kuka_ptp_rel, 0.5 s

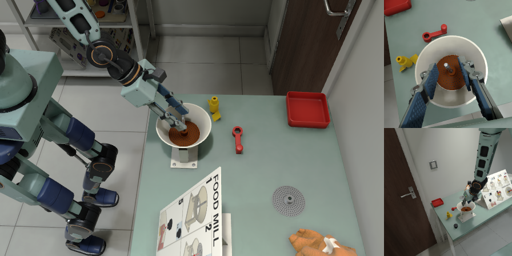R joints -24 17 -25 141 -25 -15 29, 492 12 158, 59 2 -81, 2 -100 0, 42. Torso joints 382. Camera 614 -530 888, -9 57 -82, 99 14 -2

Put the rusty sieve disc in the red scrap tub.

PTP_REL {A1 -0.85, A2 9.87, A3 -1.23, A4 0.09, A5 2.46, A6 -9.69, A7 0.13}
